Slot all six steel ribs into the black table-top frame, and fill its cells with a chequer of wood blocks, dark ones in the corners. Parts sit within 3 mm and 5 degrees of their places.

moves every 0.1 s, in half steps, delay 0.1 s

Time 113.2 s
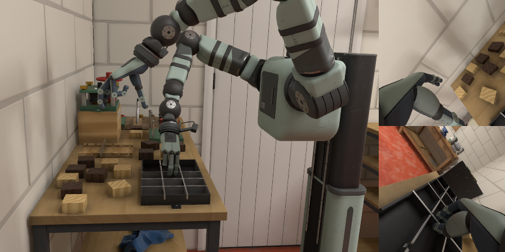C512 R491592513496600492512493401000t512532605i520544605m505544605r492536547e501497591 L462535472501600500599499511080t513511603i520411604m506411605r492466556e544464445

Rt500499500i500501500m500501500 L456552510t500496501m500505500
R502496500 L443570513500498500500t500496501m500505500
R502480502t500499500i500501500m500501500 L437580515500494502500m500501500
R498464504500502500500i500501500m500501500 L435582517500492502500t500490502i500504501m500504501r500500499
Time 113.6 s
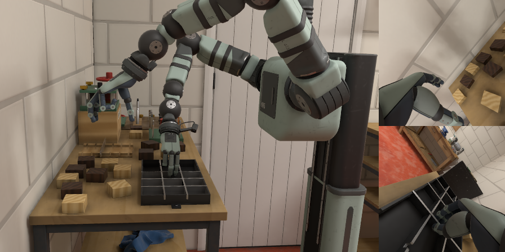C512 R491591513497600493512493401003t512530605i520545605m505546605r492536547e501496592 L451548474501600500599499513075t513505605i520419605m505417605r492466556e531472451

R487456517500506500500t500497500i500503500m500503500 L435582519500492502500t500499500i501500500m500501500
R472456532500512500500t500495500i500507500m500506500r500499503 L435582517500492502500t500499500i500501500m500501500
R460470544500522498500t501497500r500499504 L435582517500490502500t500491501i500505500m500505500r500500499
R455484550500528498500r500499504 L437582517500490502500t501478501i499511501m500511500r500500497
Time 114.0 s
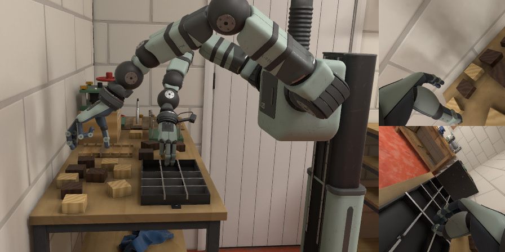C512 R487582517496600493505493400011t512527605i520550605m505550605r492535548e505491598 L436567478501600500598499519069t513502605i520421606m505418605r492466555e516487460

R451494555500534498500r500499505 L453578514500494502500t500502499i500497500m500500499r500500501
R451498553500538498500r500499504 L472568507500496502500
R453498551502540498500r500499504 L490552501m500494500
R453498551502538500500e509510528 L500536498i500498499
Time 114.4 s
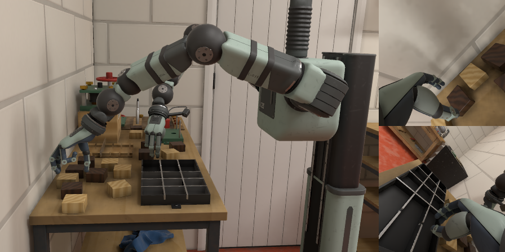C512 R475582529497600494478493403014t513526605i520553605m505552605r492534554e509491606 L426583481500600500597500524065t513499605i520420606m505420605r492466555e509501467

R453498551502538500500 L504516498
R451498551500538498500
R451498551500538498500
R453500551502538498500
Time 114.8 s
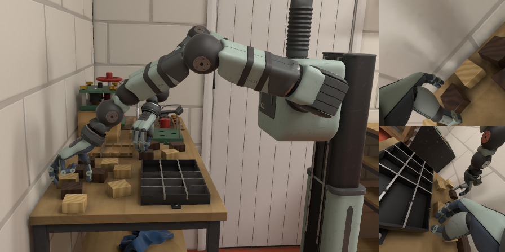C512 R464581540496600495451494413014t513526605i520553605m505552605r492533556e511493611 L427587481500600500597500524070t513502605i520420605m505419605r492466556e509503467

R451498551502540498500
R453498551502538498500
R451498551500538500500
R450498549500538500500
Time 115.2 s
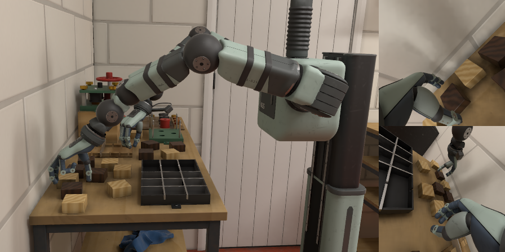C512 R453581552497600497428496431014t513526605i520553605m505552605r492533556e512493613 L427587481500600500597500524070t513502605i520420605m505419605r492466556e509503467

R453498551502538498500
R452498549502538498500
R452498549502540498500
R453498551502538498500e485516491
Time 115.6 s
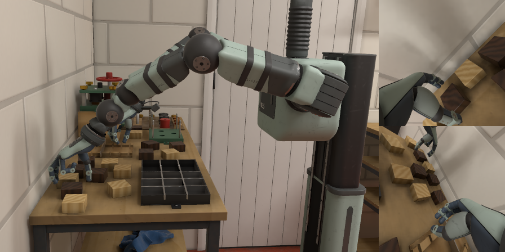C512 R441582563498600499411498455014t513526605i520553605m505552605r492533556e510494611 L427587481500600500597500524070t513502605i520420605m505419605r492466556e509503467

R453498551502536500500e485516489
R453500551500536500500
R454502548500528500500
R458506542502520500500
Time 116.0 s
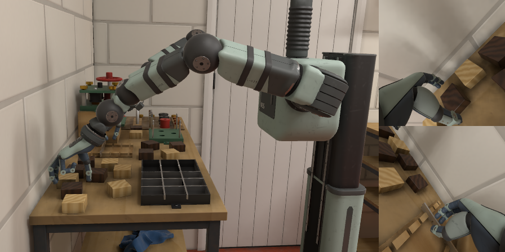C512 R430582574499600499402499480014t513526605i520553605m505552605r492533556e508497609 L427587481500600500597500524070t513502605i520420605m505419605r492466556e509503467

R471514530502512500500
R487520515500506500500
R496514506
hold
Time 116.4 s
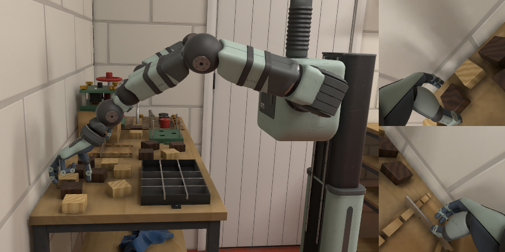C512 R424586580500600499401500488014t513526605i520553605m505552605r492533556e505500608 L426587481500600500597500524070t513502605i520420605m505419605r492466556e509503467

R504498498
hold
hold
hold
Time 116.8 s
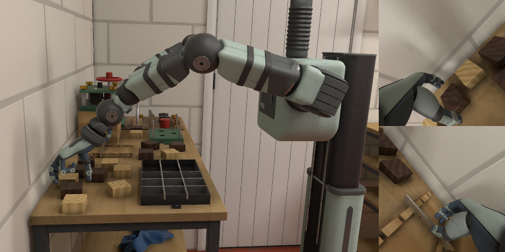C512 R424586580500600500401500488014t513526605i520553605m505552605r492533556e505500608 L427587481500600500597500524070t513502605i520420605m505419605r492466556e509503467

R504496498 L504498498
R504496496
hold
L504498498
hold
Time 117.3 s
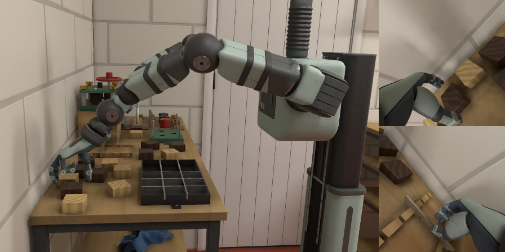C512 R424585579500600500401500488014t513526605i520553605m505552605r492533556e505500608 L427586481500600500597500524070t513502605i520420605m505419605r492466556e509502467

L504498498
R502506500
R502518498502500500500
R502524498
R502524498
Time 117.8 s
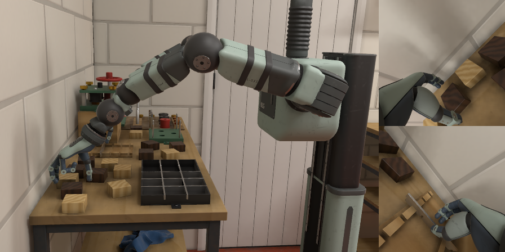C512 R424589580500600500401500488014t513526605i520553605m505552605r492533556e504502607 L427586480500600500597500524070t513502605i520420605m505419605r492466556e509502466

R502516498
hold
R502498500
hold
hold
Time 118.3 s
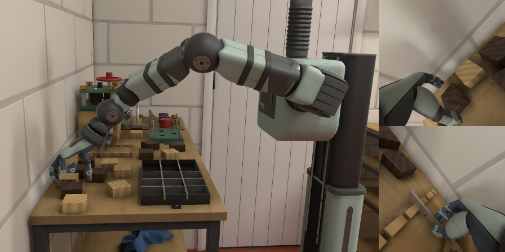C512 R424591580500600500401500488014t513526605i520553605m505552605r492533556e504503607 L427586480500600500597500524070t513502605i520420605m505419605r492466556e509502466

Rt500504500i500496500m500497500
Rt500506500i500495500m500495500
Rt500506500i500495500
Rt500506500i499494500m500495500
Rt500506500i499494500m500495500
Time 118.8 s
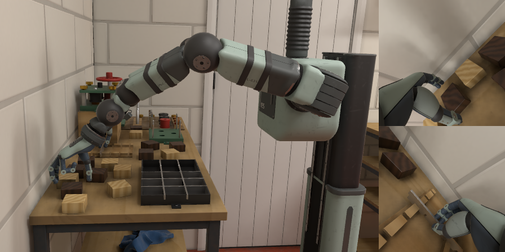C512 R424591580500600500401500488004t513532605i520548606m505547605r492533556e504503607 L427586480500600500597500524070t513502605i520420605m505419605r492466556e509502466

Rt500502500m500499500
Rt500507497i499498498m500498498r500500499
Rt501511495i499497497m500497497r500500498
Rt501514494i499495497m500495497r500500497
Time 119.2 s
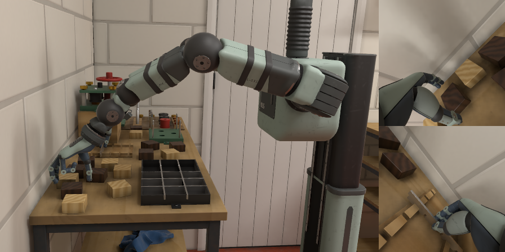C512 R424591580500600500401500488001t513533605i520546606m505546605r492533555e504503607 L427586480500600500597500524070t513502605i520420605m505419605r492466556e509502466

hold
Rt501511496r500500498
Rr500500498
R504488498r500500498
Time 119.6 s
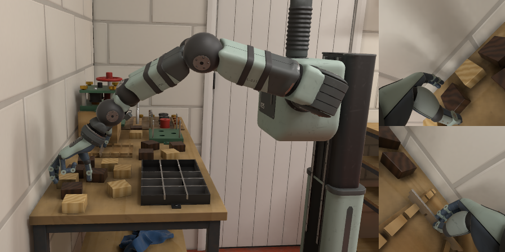C512 R424592580500600500401500488000t513534604i520546605m505546605r492534552e504503607 L427586481500600500597500524070t513502605i520420605m505419605r492466556e509502466

R504476498
R502460498r500500498
R506446496500498500500
R515446489500496500500
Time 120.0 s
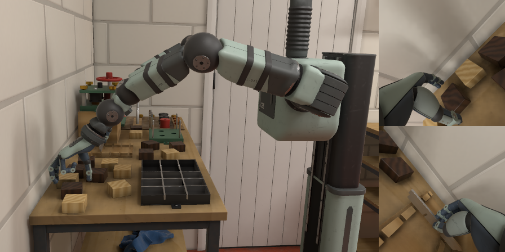C512 R424584579500600500401500488000t513534604i520546605m505546605r492534549e505499607 L427586481500600500597500524070t513502605i520420605m505419605r492466556e509502466

R525454481500494500500r500501498
R535468472500488500500
R542482466500480500500
R546492464500474500500e513496519
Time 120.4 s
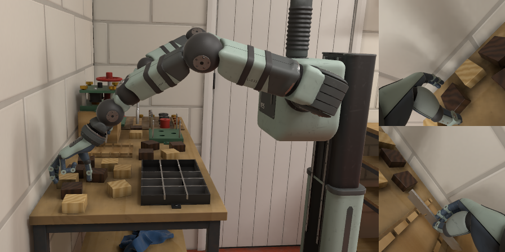C512 R431577574500600500402500478000t513534604i520546605m505546605r492535548e509493610 L427586480500600500597500524070t513502605i520420605m505419605r492466556e509502466

R546496464498470500500r499501499e511500519
R544498464498466500500e511500517
R546498464498462500500
R546498462498460500500
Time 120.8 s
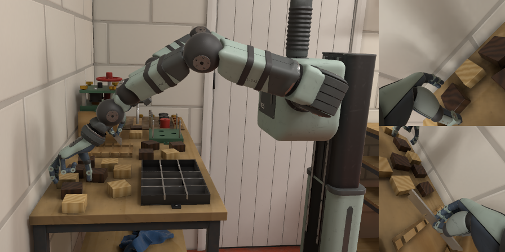C512 R441577567500600499411499455000t513534604i520546605m505546605r491535547e513493614 L427586481500600500597500524070t513502605i520420605m505419605r492466556e509502466

R546498462498460500500
R546498462498462502500
R544498464500462502500
R544498464500462500500
